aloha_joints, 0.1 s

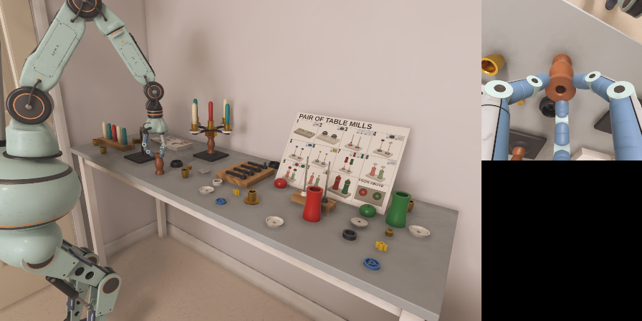R joints 24 18 126 6 28 -114, 335 -158 93, 0 -1 -100, 9 100 -1, 30, tips 0 -24 146, 20 12 146, -19 11 146. Torso joints 266. Base. Camera -347 -1141 475, 74 59 -33, 63 -78 3
[0.415, 0.319, 2.193, 0.109, 0.494, -1.989, 0.21, 0.000, -0.024, 0.146, 0.020, 0.012, 0.146, -0.019, 0.011, 0.146, 0.266, 0.000, 0.000, 0.000]

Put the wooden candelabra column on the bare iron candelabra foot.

[0.414, 0.297, 2.191, 0.104, 0.518, -1.983, 0.11, 0.000, -0.009, 0.140, 0.001, 0.000, 0.135, -0.001, 0.000, 0.135, 0.266, 0.000, 0.000, 0.000]
